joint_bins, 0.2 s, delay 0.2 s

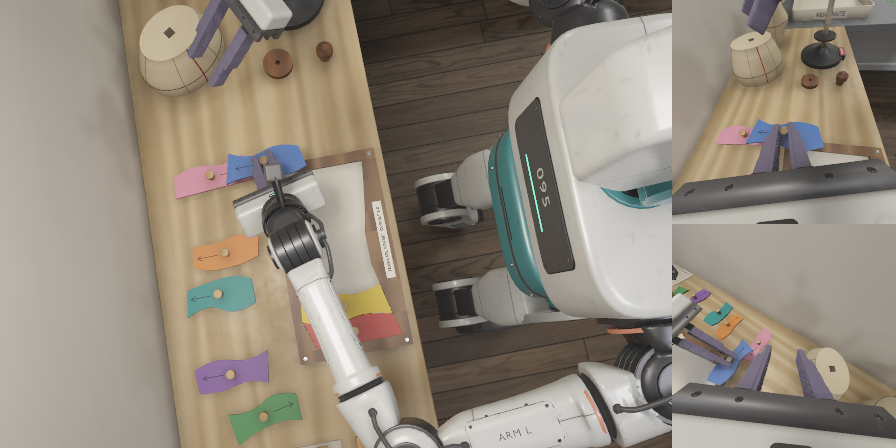R joints 41 56 -16 112 -111 83 5, 553 -292 204, 60 31 -74, 46 -89 0, 46. L joints 81 13 -94 86 -96 39 -2, 500 -162 83, 17 -68 -71, -97 -26 1, 14. Torso joints 327. Base. Camera 409 109 1039, -2 -15 -99, -99 15 -1

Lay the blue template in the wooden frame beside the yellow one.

128 128 128 128 128 128 128 92 127 158 128 156 129 129 125 0 128 128 128 128
